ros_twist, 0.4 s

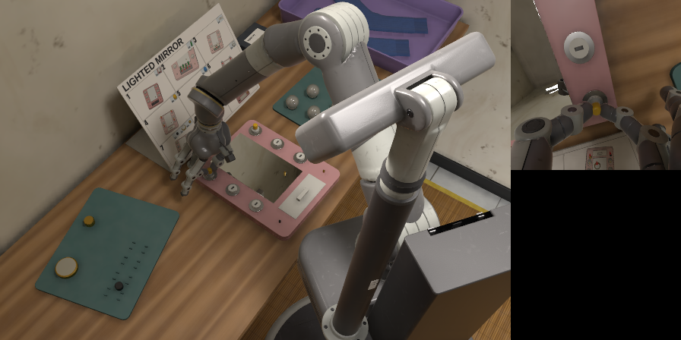R 517 282 55, -1 8 -100, -28 96 8, 6, tips 0 -15 174, 30 95 176, 0 14 176, -30 94 176. Base. Camera -357 430 1270, 55 -18 -81, -31 -95 0

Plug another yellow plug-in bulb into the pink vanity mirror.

twist: {linear: {x: -0.001, y: -0.002, z: 0.029}, angular: {x: 0.00, y: 0.00, z: 0.00}}
gripper: {position: 0.000}
thumb: {thumb_x: 0.000, thumb_y: 0.003, thumb_z: -0.001}
index: {index_x: 0.000, index_y: 0.000, index_z: 0.000}
middle: {middle_x: 0.000, middle_y: -0.003, middle_z: -0.003}
ring: {ring_x: 0.000, ring_y: 0.000, ring_z: 0.000}
cmd_vel: {linear: {x: 0.000, y: 0.000}, angular: {z: 0.000}}
